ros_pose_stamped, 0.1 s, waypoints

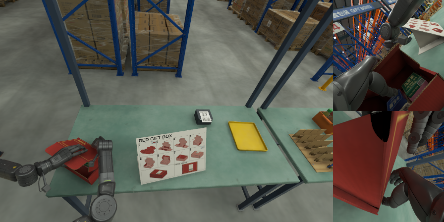R 639 -115 72, 33 -6 -94, 21 98 1, 50, tips 15 15 124, 21 79 126, 4 79 125, -12 80 122, -27 82 109. L 511 -57 151, 57 -16 -81, -69 44 -57, 84, tips 15 -5 126, 20 -105 124, 4 -102 126, -12 -100 122, -27 -99 105. Base. Camera 196 -574 1014, 69 13 -71, 28 -96 9
right_pose: {position: {x: 0.6390, y: -0.1146, z: 0.0718}, orientation: {x: 0.106, y: 0.979, z: -0.014, w: 0.171}}
right_gripper: {position: 0.0497}
right_thumb: {thumb_x: 0.0153, thumb_y: 0.0145, thumb_z: 0.1244}
right_index: {index_x: 0.0210, index_y: 0.0792, index_z: 0.1255}
right_middle: {middle_x: 0.0042, middle_y: 0.0792, middle_z: 0.1252}
right_ring: {ring_x: -0.0122, ring_y: 0.0800, ring_z: 0.1215}
right_little: {little_x: -0.0272, little_y: 0.0822, little_z: 0.1089}
left_pose: {position: {x: 0.5110, y: -0.0570, z: 0.1509}, orientation: {x: -0.479, y: 0.821, z: -0.223, w: 0.218}}
left_gripper: {position: 0.0839}
left_thumb: {thumb_x: 0.0150, thumb_y: -0.0048, thumb_z: 0.1259}
left_index: {index_x: 0.0205, index_y: -0.1051, index_z: 0.1244}
left_middle: {middle_x: 0.0040, middle_y: -0.1023, middle_z: 0.1260}
left_ring: {ring_x: -0.0124, ring_y: -0.1003, ring_z: 0.1220}
left_little: {little_x: -0.0272, little_y: -0.0987, little_z: 0.1053}
base: {forward: 0.0000, left: 0.0000, turn_left: 0.000}

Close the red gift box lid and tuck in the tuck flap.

right_pose: {position: {x: 0.6384, y: -0.1140, z: 0.0687}, orientation: {x: 0.099, y: 0.980, z: -0.017, w: 0.172}}
right_gripper: {position: 0.0504}
right_thumb: {thumb_x: 0.0162, thumb_y: 0.0137, thumb_z: 0.1245}
right_index: {index_x: 0.0218, index_y: 0.0798, index_z: 0.1248}
right_middle: {middle_x: 0.0042, middle_y: 0.0795, middle_z: 0.1256}
right_ring: {ring_x: -0.0121, ring_y: 0.0802, ring_z: 0.1215}
right_little: {little_x: -0.0272, little_y: 0.0823, little_z: 0.1089}
left_pose: {position: {x: 0.5056, y: -0.0520, z: 0.1552}, orientation: {x: -0.484, y: 0.826, z: -0.201, w: 0.208}}
left_thumb: {thumb_x: 0.0154, thumb_y: -0.0052, thumb_z: 0.1259}
left_index: {index_x: 0.0205, index_y: -0.1052, index_z: 0.1247}
left_middle: {middle_x: 0.0040, middle_y: -0.1021, middle_z: 0.1258}
left_ring: {ring_x: -0.0123, ring_y: -0.1001, ring_z: 0.1220}
left_little: {little_x: -0.0278, little_y: -0.1001, little_z: 0.1044}
base: {forward: -0.0005, left: 0.0002, turn_left: 0.000}
